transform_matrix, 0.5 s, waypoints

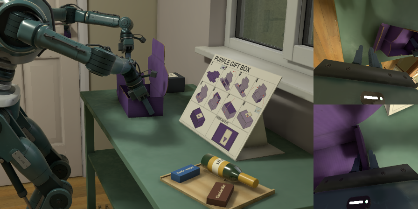R 527 -117 25, 46 -4 -89, 1 -100 5, 19. L 501 290 127, 0 -36 -93, 0 -93 36, 18. Base. Camera 165 -1870 581, 21 94 -28, 98 -21 2
right matrix: 0.886 0.007 0.464 0.527 0.030 -0.999 -0.043 -0.117 0.463 0.052 -0.885 0.025; gripper: 0.019
left matrix: 1.000 0.001 -0.003 0.501 0.000 -0.935 -0.356 0.290 -0.003 0.356 -0.935 0.127; gripper: 0.018
base: 0.000 0.000 0.000

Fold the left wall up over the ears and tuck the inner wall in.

right matrix: 0.882 -0.005 0.472 0.528 0.021 -0.999 -0.049 -0.118 0.471 0.054 -0.880 0.012
left matrix: 1.000 0.020 0.003 0.501 0.019 -0.881 -0.472 0.252 -0.007 0.472 -0.882 0.088; gripper: 0.051
